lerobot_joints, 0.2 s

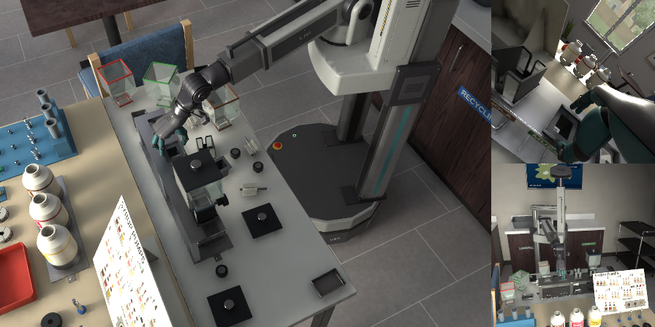R joints -26 82 93 -7 -45 10, 662 293 165, 1 -2 -100, 95 32 0, 63, tips 15 9 122, 23 86 123, 7 86 123, -8 31 78, -18 32 70. Torso joints 689. Base. Camera 566 1255 1322, -9 -59 -80, -99 16 -1
{"j1.pos": -25.6, "j2.pos": 81.6, "j3.pos": 92.5, "j4.pos": -6.9, "j5.pos": -45.0, "j6.pos": 9.9, "grip.pos": 67, "thumb_x.pos": 14.7, "thumb_y.pos": 8.7, "thumb_z.pos": 122.1, "index_x.pos": 23.4, "index_y.pos": 86.5, "index_z.pos": 123.2, "middle_x.pos": 6.6, "middle_y.pos": 86.2, "middle_z.pos": 123.1, "ring_x.pos": -8.5, "ring_y.pos": 31.5, "ring_z.pos": 78.5, "little_x.pos": -18.2, "little_y.pos": 31.9, "little_z.pos": 70.1, "t1.pos": 689.4, "forward.pos": 0.0, "left.pos": 0.0, "turn_left.pos": 0.0}

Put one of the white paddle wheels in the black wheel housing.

{"j1.pos": -25.8, "j2.pos": 83.2, "j3.pos": 86.1, "j4.pos": -6.2, "j5.pos": -46.8, "j6.pos": 7.6, "grip.pos": 70, "thumb_x.pos": 14.8, "thumb_y.pos": 8.5, "thumb_z.pos": 122.1, "index_x.pos": 23.4, "index_y.pos": 87.5, "index_z.pos": 123.2, "middle_x.pos": 6.6, "middle_y.pos": 86.2, "middle_z.pos": 123.1, "ring_x.pos": -8.4, "ring_y.pos": 30.9, "ring_z.pos": 77.9, "little_x.pos": -18.0, "little_y.pos": 32.1, "little_z.pos": 70.6, "t1.pos": 689.5, "forward.pos": 0.0, "left.pos": 0.0, "turn_left.pos": 0.0}
